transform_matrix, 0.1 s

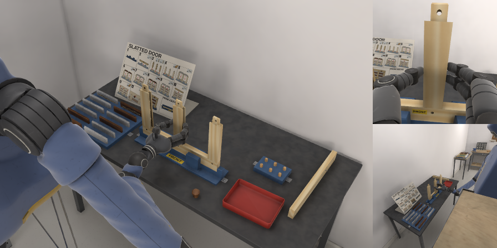R 738 -159 172, 100 3 1, 3 -100 0, 46, tips 0 -35 176, 15 34 178, -15 34 178. Base. Camera -350 -1003 1331, 62 45 -64, 59 -80 0
matrix: -0.005 0.027 1.000 0.738 0.001 -1.000 0.027 -0.159 1.000 0.001 0.005 0.172; gripper: 0.046; thumb: 0.000 -0.035 0.176; index: 0.015 0.034 0.178; middle: -0.015 0.034 0.178
base: 0.000 0.000 0.000

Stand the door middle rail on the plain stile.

matrix: -0.004 0.027 1.000 0.738 0.000 -1.000 0.027 -0.158 1.000 0.000 0.004 0.171; gripper: 0.053; thumb: 0.000 -0.040 0.176; index: 0.015 0.039 0.178; middle: -0.015 0.039 0.178
